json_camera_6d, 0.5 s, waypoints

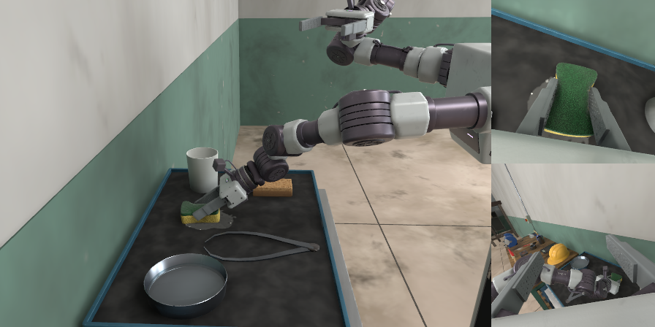R 182 -316 975, -67 35 -65, -74 -29 61, 104. L -125 121 1065, -82 54 19, -4 -38 92, 47. Camera 541, -1 -92 -39
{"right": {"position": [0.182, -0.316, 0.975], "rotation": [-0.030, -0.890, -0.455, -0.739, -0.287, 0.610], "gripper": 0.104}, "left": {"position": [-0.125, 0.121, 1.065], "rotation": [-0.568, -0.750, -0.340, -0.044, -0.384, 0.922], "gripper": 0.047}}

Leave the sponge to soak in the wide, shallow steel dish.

{"right": {"position": [0.180, -0.315, 0.974], "rotation": [-0.029, -0.889, -0.456, -0.739, -0.288, 0.609], "gripper": 0.104}, "left": {"position": [-0.076, 0.128, 1.060], "rotation": [-0.572, -0.748, -0.338, -0.046, -0.382, 0.923], "gripper": 0.046}}
